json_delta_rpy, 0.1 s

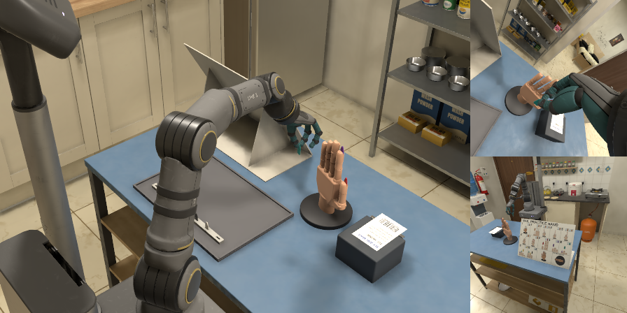R 544 144 253, -1 0 -100, 98 -21 -1, 9, tips 18 36 103, 17 47 103, 4 68 106. Base. Camera -349 -677 1111, 52 61 -59, 76 -65 0

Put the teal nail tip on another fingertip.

{"arm": {"position": {"x": 17.0, "y": -7.0, "z": 7.6}, "rotation": {"roll": -0.1, "pitch": -0.3, "yaw": -1.0}, "grip": 0.00}}
